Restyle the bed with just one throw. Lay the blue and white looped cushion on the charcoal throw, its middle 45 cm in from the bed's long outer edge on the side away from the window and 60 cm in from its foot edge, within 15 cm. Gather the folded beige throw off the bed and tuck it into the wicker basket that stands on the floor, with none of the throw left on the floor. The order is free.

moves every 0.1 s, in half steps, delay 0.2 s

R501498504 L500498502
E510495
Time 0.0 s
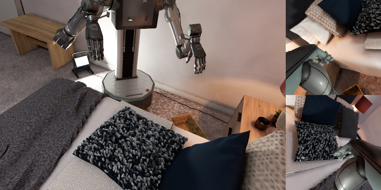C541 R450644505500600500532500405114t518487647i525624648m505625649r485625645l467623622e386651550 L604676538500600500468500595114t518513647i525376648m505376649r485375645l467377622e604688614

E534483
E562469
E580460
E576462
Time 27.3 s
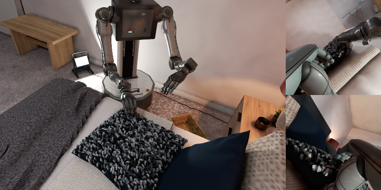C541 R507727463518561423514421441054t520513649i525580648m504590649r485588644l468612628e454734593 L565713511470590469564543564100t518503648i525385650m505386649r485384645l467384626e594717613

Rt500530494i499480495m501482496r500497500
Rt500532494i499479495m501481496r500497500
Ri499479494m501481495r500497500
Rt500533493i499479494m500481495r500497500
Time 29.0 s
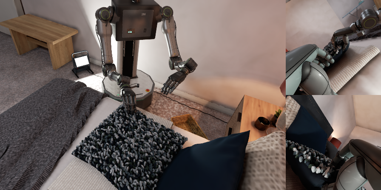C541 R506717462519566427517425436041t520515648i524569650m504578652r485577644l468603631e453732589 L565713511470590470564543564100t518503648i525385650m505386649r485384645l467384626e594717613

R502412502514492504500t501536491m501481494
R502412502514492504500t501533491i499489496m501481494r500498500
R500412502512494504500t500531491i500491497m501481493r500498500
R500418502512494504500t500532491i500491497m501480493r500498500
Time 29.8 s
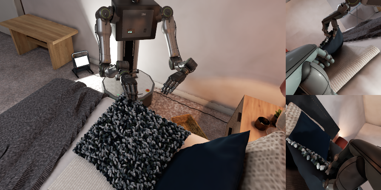C541 R506693462521575437525434429017t522526648i526551646m505571652r485573644l468603631e450722572 L565713511470590470564543564100t518503648i525385650m505386649r485384645l467384626e594717613

Rm500479492
Rt500537488r500498500
Rt500538488m502480491
Ri500489495r500498500
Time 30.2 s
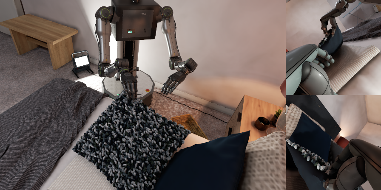C541 R506691462522576439526435429016t522526649i523551646m503569653r486571644l468603631e449719569 L565713511470590470564543564100t518503648i525385650m505386649r485384645l467384626e594717613

hold
Rm503479491r500498499
Rt500538488r500498499
hold
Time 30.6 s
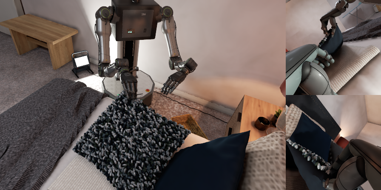C541 R506691462522576439526435429015t522526649i523551646m503568654r486568643l468603631e449719569 L565713511470590470564543564100t518503648i525385650m505386649r485384645l467384626e594717613

hold
R489492504504498501500
R477488507504496499500
R458482508506494501500
R444478508508492501500
R428472508508492503500
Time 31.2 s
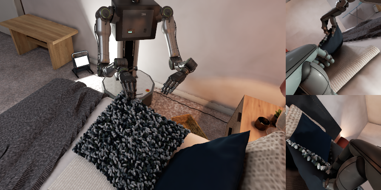C541 R504690462523576439527435429015t522526649i523551646m503568654r486568643l468603631e447719568 L565713511470590470564543564100t518503648i525385650m505386649r485384645l467384626e594717613

R416468508508492503500
R406466511510492503500
R401462512510490503500
R399462512509488505500
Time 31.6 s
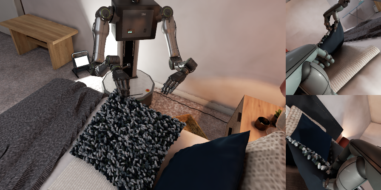C541 R494686463525578442531437429015t522527649i523551646m503568654r486568643l468603631e434716564 L565713511470590470564543564100t518503648i525385650m505386649r485384645l467384626e594717613

R399462512507488505500
R397466511507486505500
R395472513507486505500t499538488
R391480512509484505500
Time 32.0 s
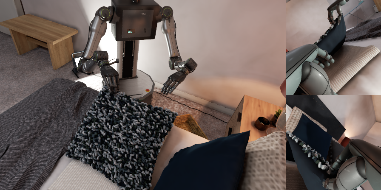C541 R478682464528580447537440429015t523527649i523551646m503568654r486567643l468604631e413709561 L565713511470590470564543564100t518503648i525385650m505386649r485384645l467384626e594717613

R389488512509484505500
R385494512509484505500
R383500511509484505500t498539487
R383504513509484505500
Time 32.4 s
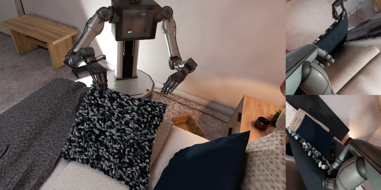C541 R461680466530582452545443431014t523527649i523551646m503567654r486567643l468604631e390699563 L564713511470590470564543564100t518503648i525385650m505386649r485384645l467384626e594717613

R381506511507486505500
R381508511507486505500
R381510511505486505500
R381512511505488505500
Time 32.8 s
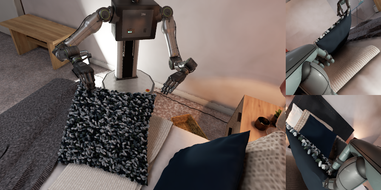C541 R444681468533584458552446434014t523527649i523551646m503567654r486567643l468604631e371687569 L564713511470590470564543564100t518503648i525385650m505386649r485384645l467384626e594717613

R383518511505488505500
R385526510505490505500
R387534510505490505500t499540487
R387540510505490505500
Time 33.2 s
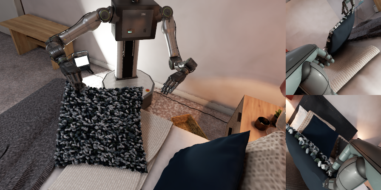C541 R426684469535586462558448437014t522526649i523550646m503566653r486567643l468604631e358677577 L564713511470590470564543564100t518503648i525385650m505386649r485384645l467384626e594717613

R387546510506490503500
R389548510506488503500
R389552512506488503500
R389550512503488505500
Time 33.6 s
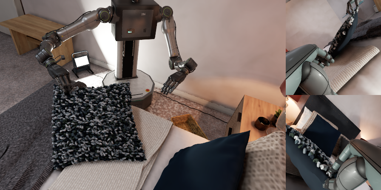C541 R409691470537586466563449441014t521525649i523549645m503565653r486567643l468604631e352672582 L564713511470590470564543564100t518503648i525385650m505386649r485384645l467384626e594717613

R389552512503490505500
R391552512503490505500
R393552513504492503500
R399550514502492502500
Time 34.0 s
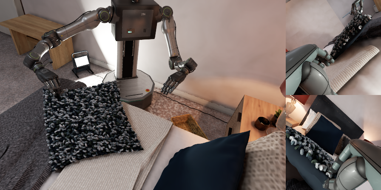C541 R392699472540586469567449446014t521525650i523549645m504565652r486567643l468604631e351672583 L564713511470590470564543564100t518503648i525385650m505386649r485384645l467384626e594717613

R407550513502494502500
R419552513501496504500
R428554512501498504500
R436554511
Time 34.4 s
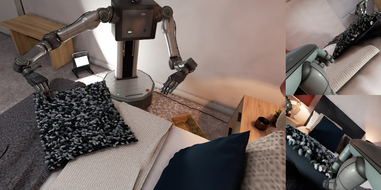C541 R377708473543585470570448451013t521525649i523549645m504564652r486567643l468604631e353673580 L564713511470590470564543564100t518503648i525385650m505386649r485384645l467384626e594717613

R442552510501502506500
R446554508503504508500
R448552509503506508500t503539486
R454548510503508510500
